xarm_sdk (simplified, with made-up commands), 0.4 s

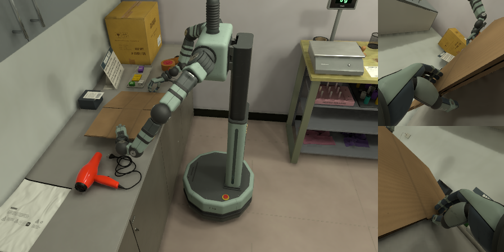R 496 -169 818, 35 45 -82, 73 42 54, 13, tips 12 27 104, 18 52 106, 3 52 105, -10 53 102. L 467 349 876, 24 -56 -79, -44 66 -61, 65, tips 12 0 104, 18 -77 105, 3 -79 105, -10 -77 102. Base. Camera -174 1385 1895, 20 -74 -64, -97 -23 -4
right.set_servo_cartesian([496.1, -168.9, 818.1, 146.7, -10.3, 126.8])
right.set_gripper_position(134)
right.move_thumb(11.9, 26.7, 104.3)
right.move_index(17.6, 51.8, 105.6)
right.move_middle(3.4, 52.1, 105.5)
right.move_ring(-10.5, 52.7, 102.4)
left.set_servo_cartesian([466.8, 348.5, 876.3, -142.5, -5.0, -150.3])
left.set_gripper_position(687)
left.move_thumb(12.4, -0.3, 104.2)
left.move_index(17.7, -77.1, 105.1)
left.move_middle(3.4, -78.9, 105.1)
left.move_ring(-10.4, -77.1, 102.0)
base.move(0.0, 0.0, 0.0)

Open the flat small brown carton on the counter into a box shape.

right.set_servo_cartesian([500.5, -163.9, 822.9, 151.1, -21.5, 122.6])
right.set_gripper_position(562)
right.move_thumb(24.3, -0.6, 103.5)
right.move_index(17.6, 68.8, 105.7)
right.move_middle(3.4, 69.7, 105.4)
right.move_ring(-10.5, 69.3, 102.4)
left.set_servo_cartesian([469.8, 322.2, 944.2, -143.2, -5.4, -150.1])
left.set_gripper_position(441)
left.move_thumb(14.2, -22.0, 104.7)
left.move_index(17.8, -64.7, 106.0)
left.move_middle(3.6, -72.0, 105.5)
left.move_ring(-10.4, -74.4, 102.0)
base.move(0.0, 0.1, 0.0)
